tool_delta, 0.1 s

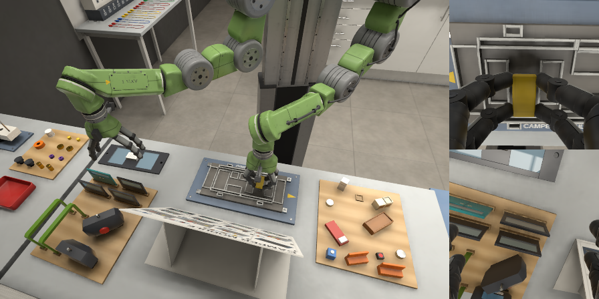R -379 575 523, 0 100 0, 100 0 0, 126, tips 18 -74 147, 18 74 147, -18 74 147, -18 -74 147. L 77 707 481, -1 100 0, -96 -1 28, 19, tips 18 17 147, 18 -18 146, -18 -17 146, -18 18 146. Base. Camera 776, -5 74 67, 100 6 0

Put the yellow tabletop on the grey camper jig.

R500500500500500500500i500500500m500500500 L499500502500501500485t500492497i500512496m500512496r500488496 B500500500
